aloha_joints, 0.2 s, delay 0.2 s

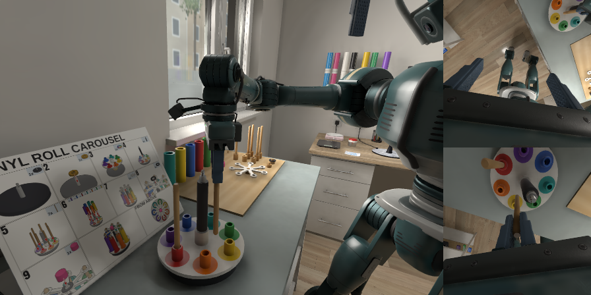R joints 88 17 -76 67 -97 102 -119, 556 -90 228, -1 0 -100, -19 -98 1, 11. L joints 153 21 -121 80 -34 100 -133, 401 114 503, 0 0 -100, 0 -100 0, 110. Torso joints 427. Base. Camera 699 343 426, -31 -91 -29, -95 32 4
[2.668, 0.359, -2.117, 1.393, -0.597, 1.749, -2.313, 1.00, 1.540, 0.294, -1.330, 1.174, -1.685, 1.782, -2.086, 0.10, 0.427, 0.000, 0.000, 0.000]

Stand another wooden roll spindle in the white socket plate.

[2.667, 0.360, -2.117, 1.392, -0.597, 1.749, -2.313, 1.00, 1.577, 0.096, -1.354, 0.862, -1.708, 1.745, -2.294, 0.00, 0.427, 0.000, 0.000, 0.000]
